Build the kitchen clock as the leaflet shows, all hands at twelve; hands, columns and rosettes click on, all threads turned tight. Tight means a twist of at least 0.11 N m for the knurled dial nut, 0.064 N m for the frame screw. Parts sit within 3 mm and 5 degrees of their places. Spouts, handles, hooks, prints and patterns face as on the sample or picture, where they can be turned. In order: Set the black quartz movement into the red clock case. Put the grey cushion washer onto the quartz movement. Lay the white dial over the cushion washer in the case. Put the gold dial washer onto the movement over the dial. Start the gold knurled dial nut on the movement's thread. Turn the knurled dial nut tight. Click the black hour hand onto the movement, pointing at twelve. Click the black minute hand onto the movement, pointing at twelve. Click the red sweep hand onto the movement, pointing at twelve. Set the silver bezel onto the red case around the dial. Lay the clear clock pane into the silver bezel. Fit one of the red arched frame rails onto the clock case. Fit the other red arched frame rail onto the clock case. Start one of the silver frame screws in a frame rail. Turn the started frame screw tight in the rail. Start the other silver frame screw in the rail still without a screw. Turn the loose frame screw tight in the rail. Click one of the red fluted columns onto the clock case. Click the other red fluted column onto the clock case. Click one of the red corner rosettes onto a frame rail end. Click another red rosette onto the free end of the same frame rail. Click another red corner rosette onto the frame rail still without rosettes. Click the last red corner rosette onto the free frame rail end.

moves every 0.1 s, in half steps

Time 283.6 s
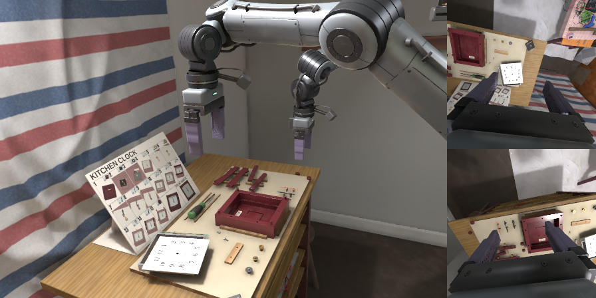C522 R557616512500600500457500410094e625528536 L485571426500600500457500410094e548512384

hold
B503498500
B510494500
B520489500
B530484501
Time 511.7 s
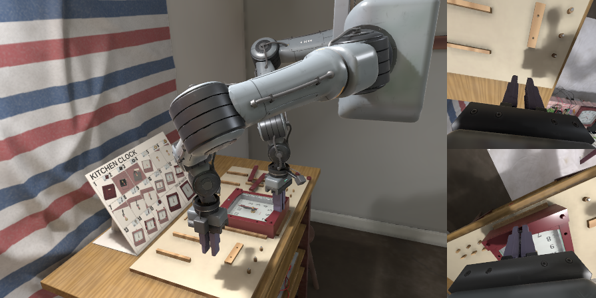C522 R535661498500600500437500422007e532539552 L480652436500600500590500457018e489541376

R498500501500508500500
R498500501500550500500
R498500501500594500500
R500500500500612500500
R500500500500616500500
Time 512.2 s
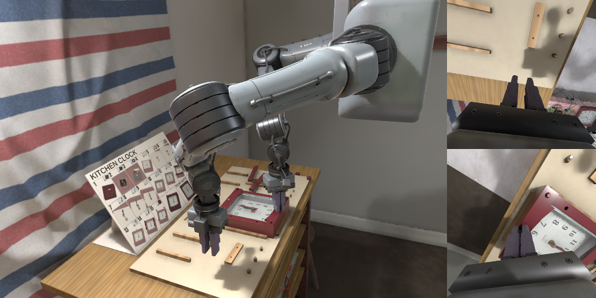C522 R535661498500600500402500481007e534545557 L480652436500600500590500457018e489541376

R500500500500616500500
R500500500502616499500
R500500500502616499500
R500500500500616500500
R500500500500616500500
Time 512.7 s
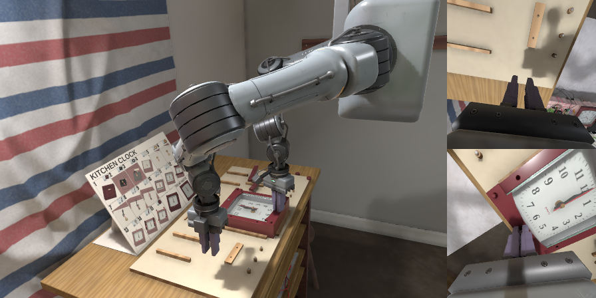C522 R535661498500600500440500580007e540557563 L480652436500600500590500457018e489541376

R500500500500616500500e518532511
R502500499500616500500
R502500499500618500500
R500500500500616500500e509514505
R500500500499616498500e501502502
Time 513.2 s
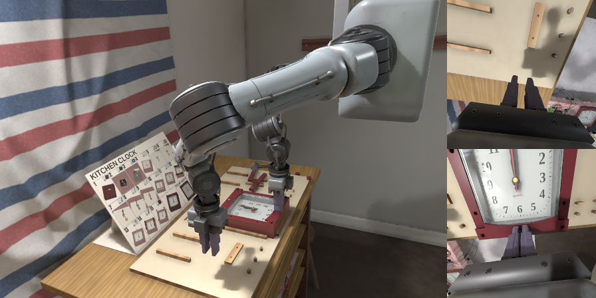C522 R535661499500600500546500589007e544564566 L480652436500600500590500457018e489541376

R500500500499616498500e497496499
R500500500500616500500e502504499
R499500498500616500500e499500498
R499500498500618500500e499500498
R499500498500616500500e499500498
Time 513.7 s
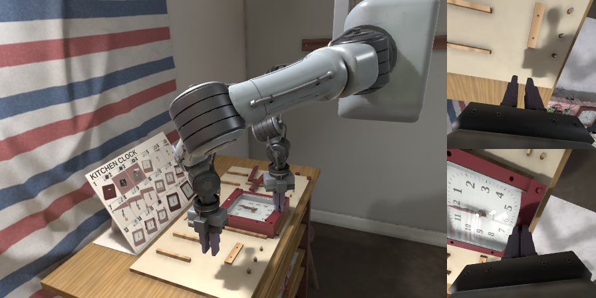C522 R535661498500600500600500497007e544564566 L480652436500600500590500457018e489541376

R500500500500616500500e497496499
R500500500500618500500e500500500
R500500500499616498500e502502499
R498500501499616498500e503504501
R498500501500616500500
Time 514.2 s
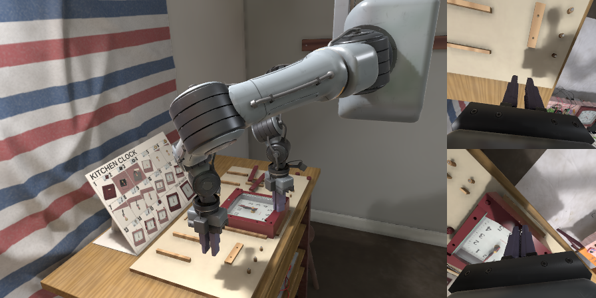C522 R535661498500600500541500409007e544565566 L480652436500600500590500457018e489541376

R498500501500616500500
R498500501500610500510e517526503
R498500501500568500509
R498500501500522500500
hold
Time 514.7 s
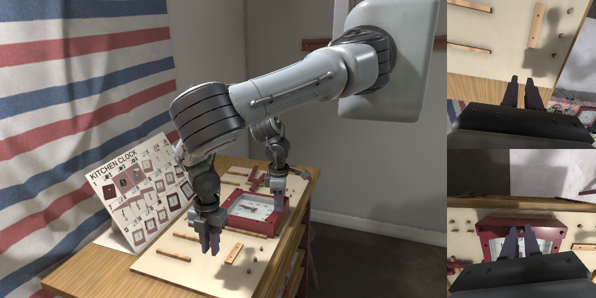C522 R535661499500600500479500402016e548570567 L480652436500600500590500457018e489541376

R502500499500500500500
R502500499
hold
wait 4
R501500497
hold
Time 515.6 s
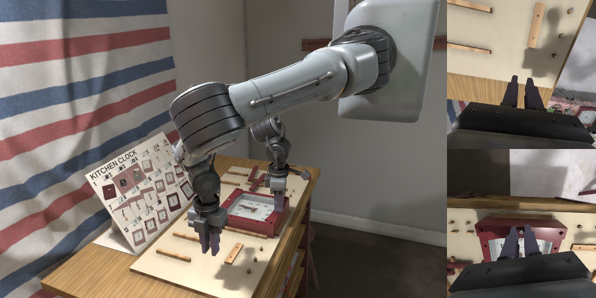C522 R535661498500600500479500402016e548570567 L480652436500600500590500457018e489541376

R500500500
hold
R500500500500492500500
R500500500500452500500
R500500500500408500500
R500498500500388500500e480466494
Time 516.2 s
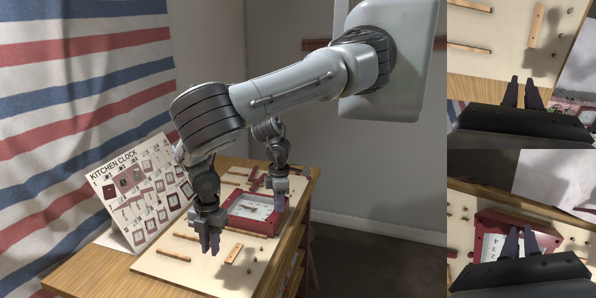C522 R535661498500600500515500401016e546568566 L480652436500600500590500457018e489541376

R500500500500386500500
R498500501500386500500
R500500500500386500500e478464490
R500498500500386500500
R500500500500386500500
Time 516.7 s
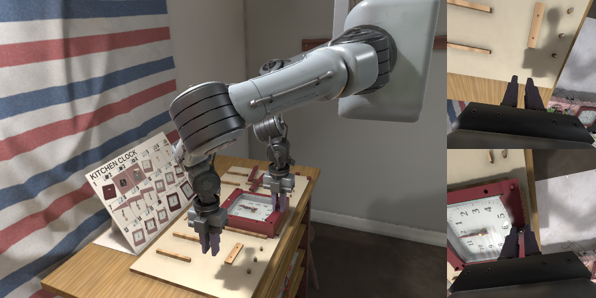C522 R535661498500600500595500468016e540558564 L480652436500600500590500457018e489541376

R502500499499384498500e480462485
R500500500499386498500
R498500501500386500500
R502500499498386501500e481458478
R500498500498386501500
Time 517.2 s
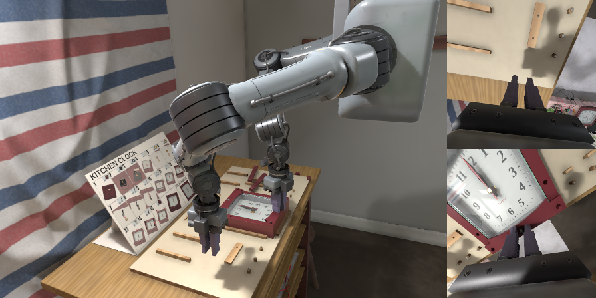C522 R535661498500600500571500571016e535548558 L480652436500600500590500457018e489541376

R498498501500386500500e490476483
R500500500500386500500e496490491
R502500499500386500500e498498496
R500500500500386500500e499500498
R500500500498386501500e499496498
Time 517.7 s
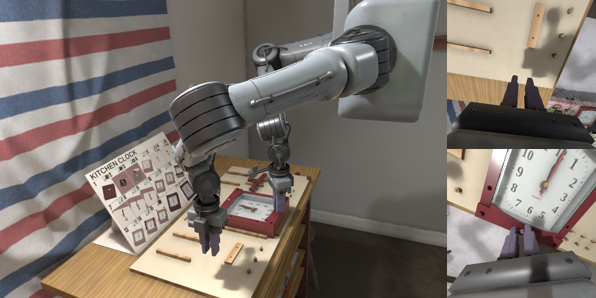C522 R535661498500600500470500595016e533544555 L480652436500600500590500457018e489541376

R500500500498386501500e500498500
R500500500500392500484e501502502
R500500500500434500500
R500500500500478500500
R500500500
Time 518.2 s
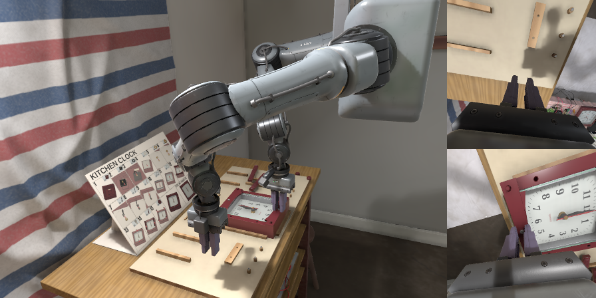C522 R535661498500600500413500550016e533543555 L480652436500600500590500457018e489541376

hold
hold
R500500500500508500500
R500500500500550500500
R500500500500594500500
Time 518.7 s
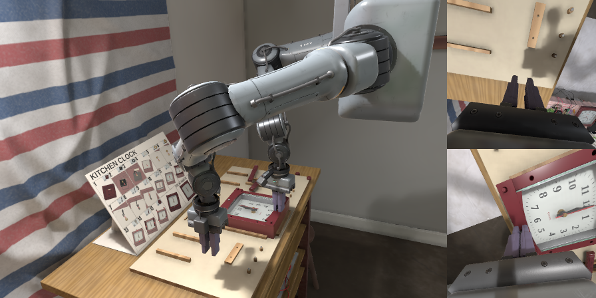C522 R535661498500600500423500563006e534545557 L480652436500600500590500457018e489541376

R500500500500612500500
R500500500500614500500
R500500500500616500500
R500500500499616498500
R500500500499616498500e518532516
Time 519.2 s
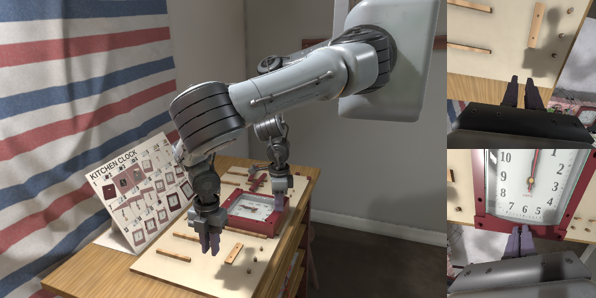C522 R535661498500600500519500598007e540557563 L480652436500600500590500457018e489541376

R500500500500616500500
R500500500502618499500
R500500500502618499500
R500500500500616500500e509514505
R501500502500616500500e503502503
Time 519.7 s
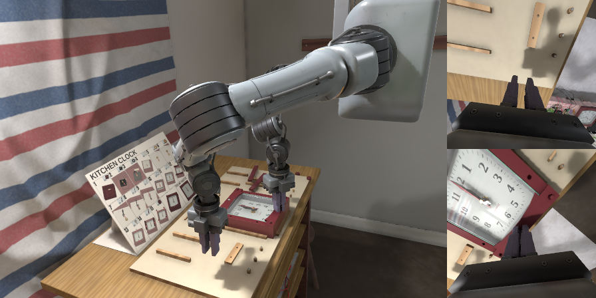C522 R535661498500600500596500528007e544564566 L480652436500600500590500457018e489541376

R499500503502616499500e497496499
R501500502502616499500e502504499
R500500500500616500500e500500500
R500500500500618500500e499500498
R500500500500616500500e499500498
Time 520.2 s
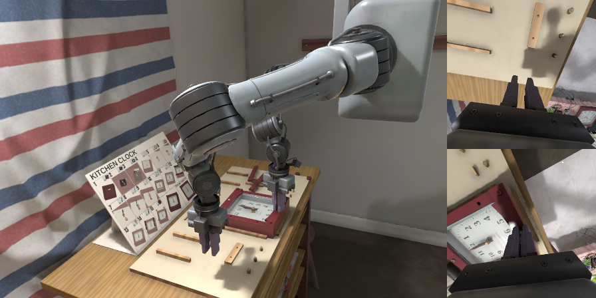C522 R535661498500600500568500427007e544564566 L480652436500600500590500457018e489541376

R500500500500616500500
R500500500500616500500e516524506
R500500500500610500510
R498500501500568500509
R500500500499526498500
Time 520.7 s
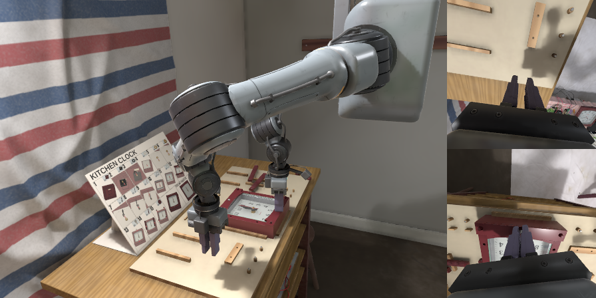C522 R535661498500600500484500401007e547569567 L480652436500600500590500457018e489541376

hold
hold
R500500500500500500500
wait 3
R500500500
hold
hold
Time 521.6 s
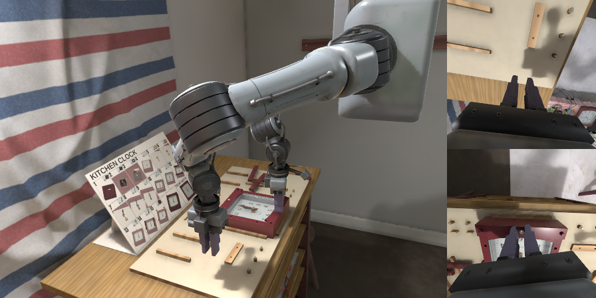C522 R535661498500600500479500402016e548569567 L480652436500600500590500457018e489541376

R500476504500498500500e503500507
R499456512500494500512e515508517
R494468536500482500500e511486533
R490488560500468500500e500448548
R485496591500454500500e511432567
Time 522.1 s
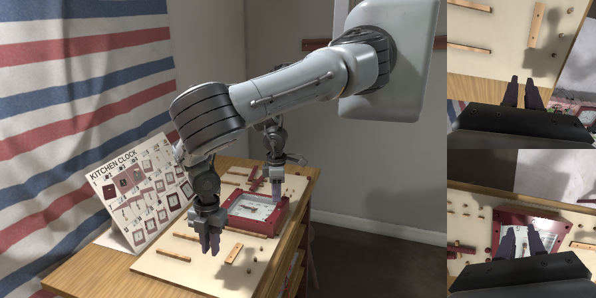C522 R533654508500600500498500400028e549565574 L480652436500600500590500457018e489541376

R483500611500442500500e535444581
R483500625500436500500e549450583
R482500627500434500500e556452578
R480500628500432500500e560462569
R479500626500432500500e563470559
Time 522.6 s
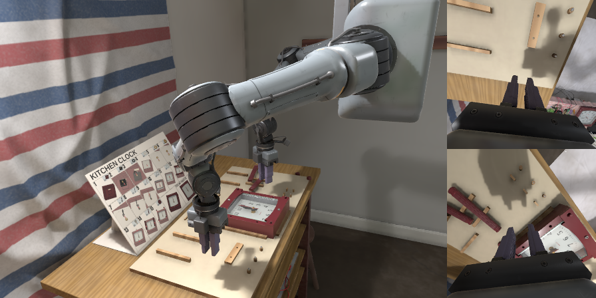C522 R528655543500600500556500417028e562551595 L480652436500600500590500457018e489541376

R482502623500434500500e555470547
R481508617500438500500e543470535
R487530592500450500500e526490519
R490550564500464500500e511510504
R496552535500480500500e500518496
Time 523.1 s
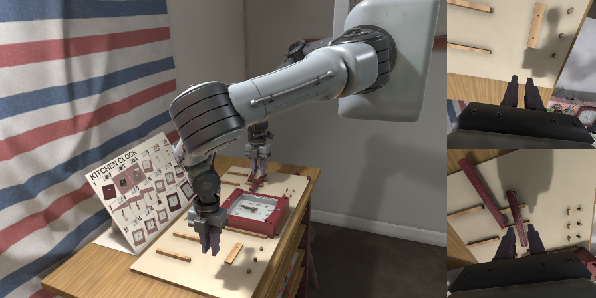C522 R524662568501600500587499451028e572547603 L480652436500600500590500457018e489541376

R496538515501492502500
R498522505
hold
R499500498
hold
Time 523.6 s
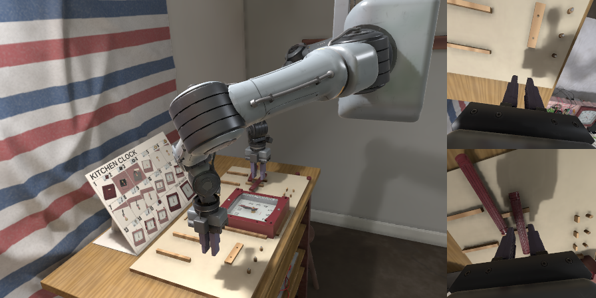C522 R524666569500600500588500452028e571550602 L480652436500600500590500457018e489541376

hold
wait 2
R500510500500498500500
R500520500
R500522500
R500520500
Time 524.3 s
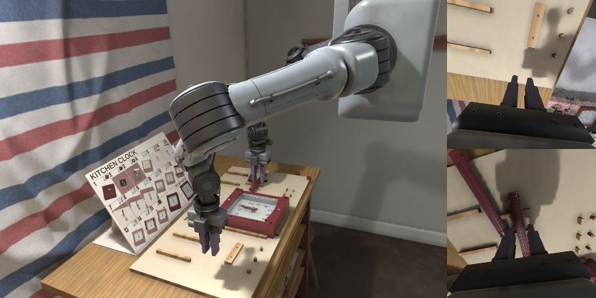C522 R524670569500600500588500453028e571552601 L480652436500600500590500457018e489541376

R500512500
hold
R500500500
R500500500500500500472
hold
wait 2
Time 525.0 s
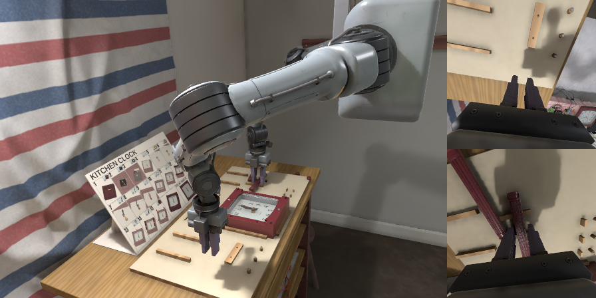C522 R524671569500600500588500453022e571553600 L480652436500600500590500457018e489541376

hold
hold
hold
hold
R500488500
R499470498500498500500
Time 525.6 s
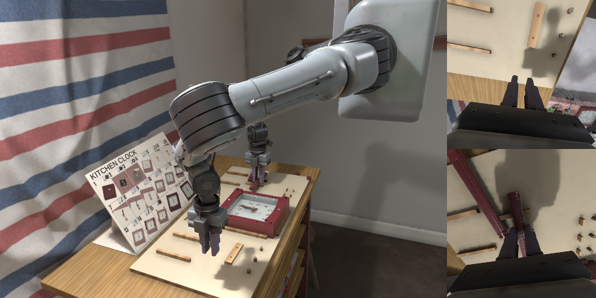C522 R524670569500600500588500453019e571552601 L480652436500600500590500457018e489541376

R498448490500488500500
R499434478500476500500
R498444463499458498500e482458499
R500462447499442498500
R498480435500430500500
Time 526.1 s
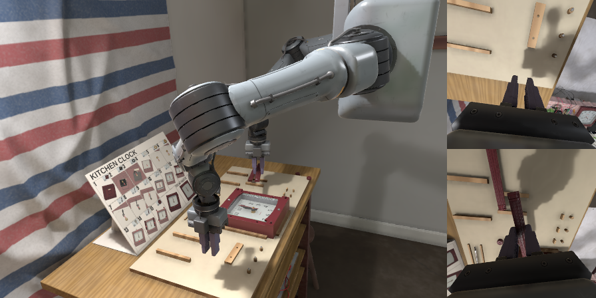C522 R523656559500600500599500490019e568543601 L480652436500600500590500457018e489541376

R498496428500420500500
R496502425500418500500
R498500424500418500500e448492458
R499500426500418500500e449490455
R498500428498420501500e449488451
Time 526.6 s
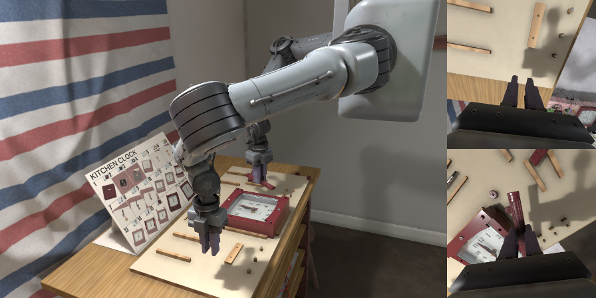C522 R523656539500600500577500564019e554541591 L480652436500600500590500457018e489541376

R498502435498428501500e457494454
R499504445500440500500
R498506463500460500500
R499506478500476500500
R500504491500488500500
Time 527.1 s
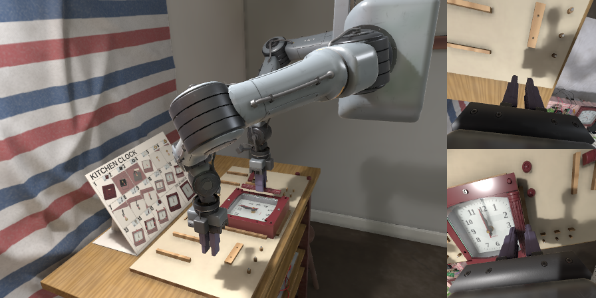C522 R523657528500600500543500590019e546541581 L480652436500600500590500457018e489541376

hold
hold
hold
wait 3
R500508500
R500516500
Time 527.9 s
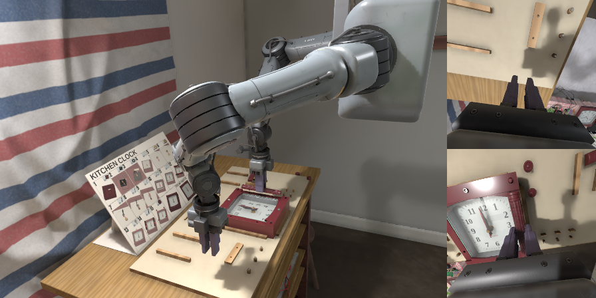C522 R523658528500600500543500590019e546541580 L480652436500600500590500457018e489541376

R502516499
R502512499
R500510500
R498508501
R500506500
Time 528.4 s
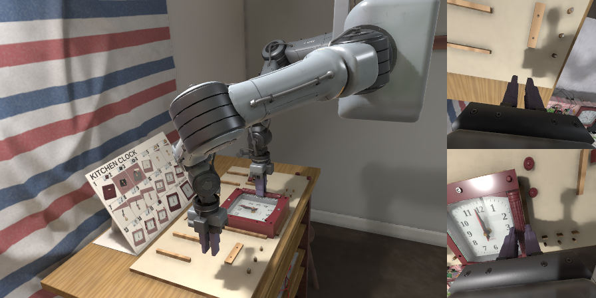C522 R523661527500600500543500590019e545544580 L480652436500600500590500457018e489541376

hold
hold
hold
R500508500
R500516500
R500524500
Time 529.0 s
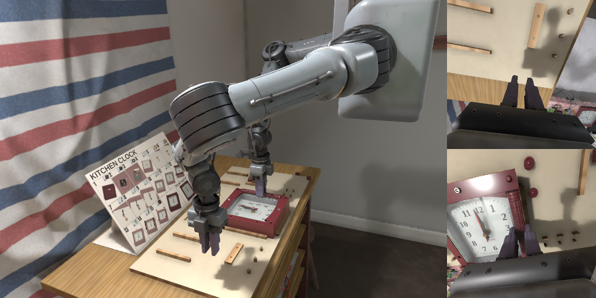C522 R523662527500600500543500590019e545544579 L480652437500600500590500457018e489541376

R500530500
R502530499e506528499
hold
hold
hold
hold
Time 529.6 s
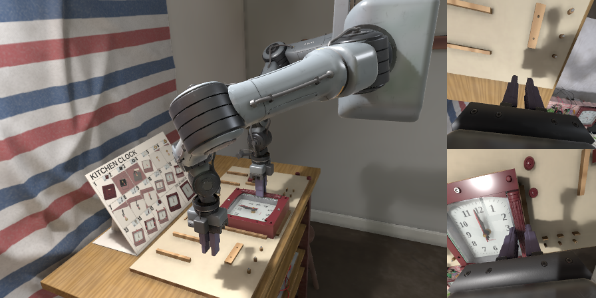C522 R523662527500600500543500590019e546546580 L480652437500600500590500457018e489541376

R500512500
R500498500
R500494500
hold
hold
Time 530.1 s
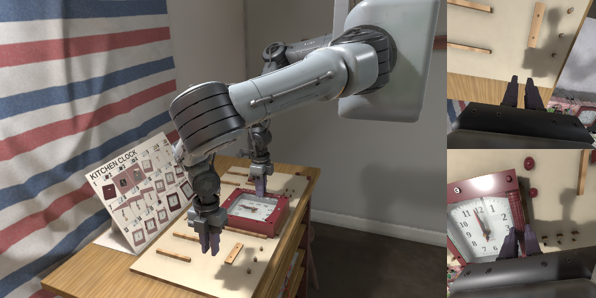C522 R523662527500600501543499590019e546545580 L480652436500600500590500457018e489541376

hold
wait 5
R500500500
R500504500498502501513
hold
hold
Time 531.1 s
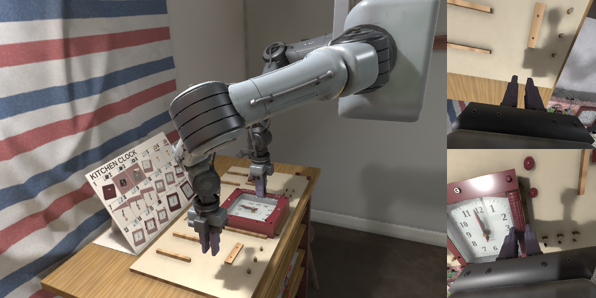C522 R523662527500600500543500590019e546546580 L480652436500600500590500457018e489541376

hold
hold
hold
hold
hold
R501476502
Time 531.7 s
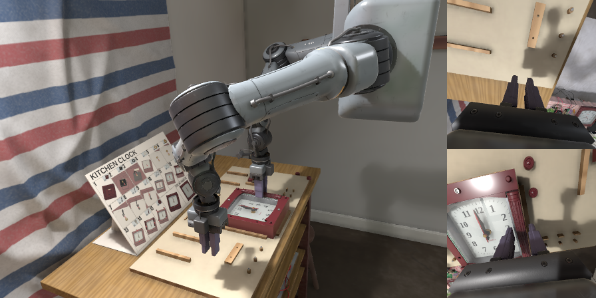C522 R523661527500600500544500590032e546546580 L480652436500600500590500457018e489541376

R501454506500502500500
R498460525500514500500
R499480547499528498496
R498492578499546498500
R497498603500562500500e555490558
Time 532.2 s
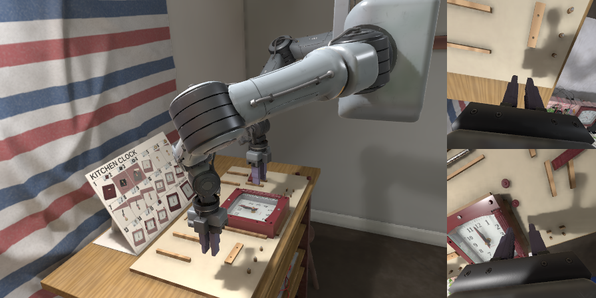C522 R522654541500600499567500574032e553541589 L480652436500600500590500457018e489541376

R498500620500572500500
R496500625499576498500
R495500628499576498500
R497502627500576500500
R497504623500574500500e554500530
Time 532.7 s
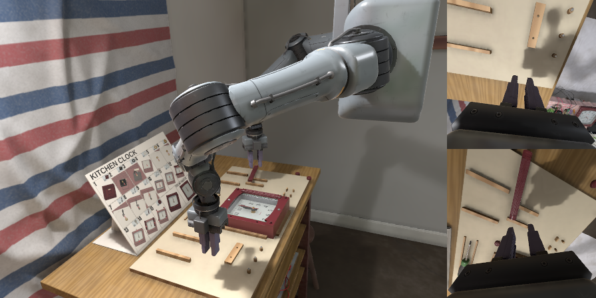C522 R521654576500600498599500511028e572540604 L480652436500600500590500457018e489541376

R498512611500568500500e535504519
R495534586500552500500
R499554560500536500500
R499552531500520500500
R499538512
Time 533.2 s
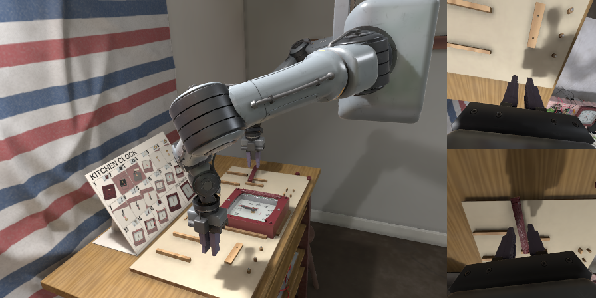C522 R521665594500600498596499473028e576546606 L480652436500600500590500457018e489541376

R498520501
hold
R501500502
hold
hold
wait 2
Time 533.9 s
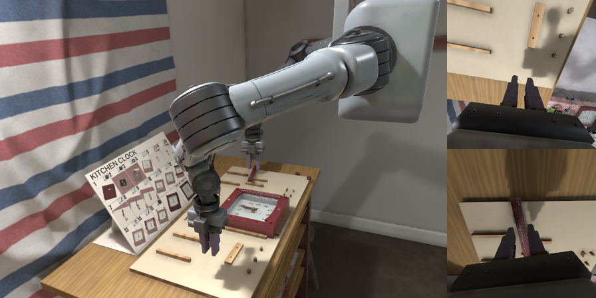C522 R521666594500600498596500474028e576547605 L480652436500600500590500457018e489541376

R500510500
R499520498
R499524498
R499522498
R500512500
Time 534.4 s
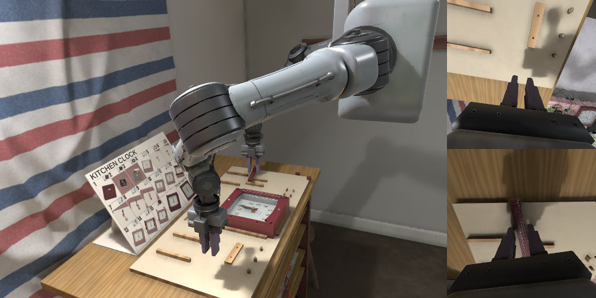C522 R521671594500600498596500474028e575550604 L480652436500600500590500457018e489541376

hold
hold
R500500500501500502472
hold
hold
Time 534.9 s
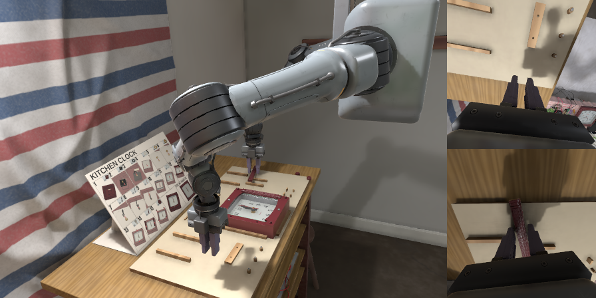C522 R521671594499600498596500474028e575551604 L480652436500600500590500457018e489541376

hold
hold
hold
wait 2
R500486500
R499468498
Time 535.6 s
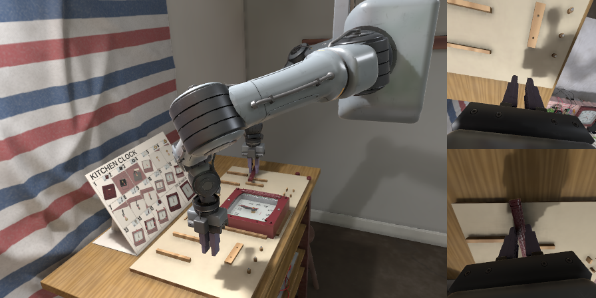C522 R521670593499600498597500474019e575550604 L480652436500600500590500457018e489541376

R496440486500494500500
R492422464499486498500e500452509
R488432435501474497500e481456498
R481452407502464499500
R480476386500456500500
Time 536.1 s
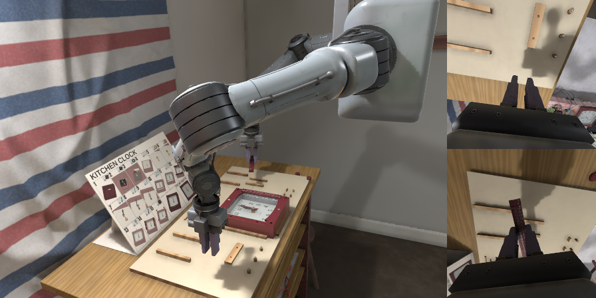C522 R518654580500600499600500492019e573540605 L480652436500600500590500457018e489541376

R475492375500452500500
R477500370500450500500e425504447
R476500368500450500500e423500439
R475500370500450500500e423506428
R475502370500450500500e426508420
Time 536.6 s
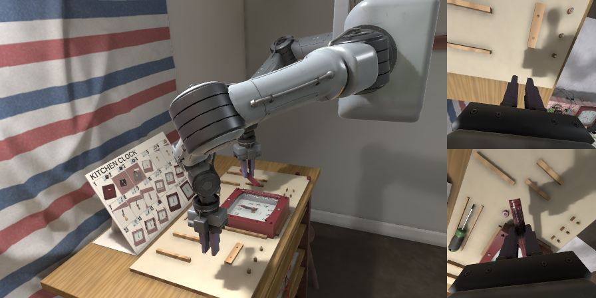C522 R511653544500600499592500539019e553541589 L480652436500600500590500457018e489541376

R476500372500450500500
R475500370500450500500
R475500370500450500500
R476500372501452502500
R478502385501456502500e459502396
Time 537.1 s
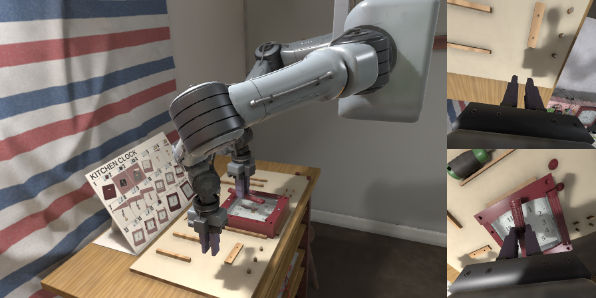C522 R505653508500600500563500578019e536544562 L480652436500600500590500457018e489541376

R481508401500462500500e472504405
R486518432498472501500e483510429
R491526458498484501500e493518452
R497518484e499516478
R498506496500498500500e499502494
